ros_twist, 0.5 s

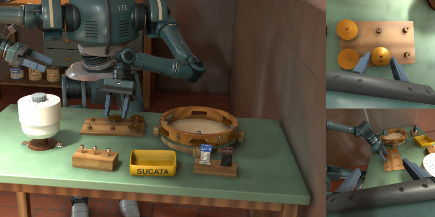R 367 -251 210, 21 91 -37, 98 -21 3, 110. L 439 -24 38, 36 -23 -90, -52 -85 1, 54. Base. Camera 1875 -269 612, -90 26 -35, 27 96 3

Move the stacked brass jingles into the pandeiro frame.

right_twist: {linear: {x: 0.000, y: 0.000, z: 0.000}, angular: {x: 0.00, y: 0.00, z: 0.00}}
right_gripper: {position: 0.110}
left_twist: {linear: {x: -0.009, y: 0.005, z: -0.013}, angular: {x: 0.00, y: 0.00, z: 0.00}}
left_gripper: {position: 0.054}
cmd_vel: {linear: {x: 0.000, y: 0.000}, angular: {z: 0.000}}
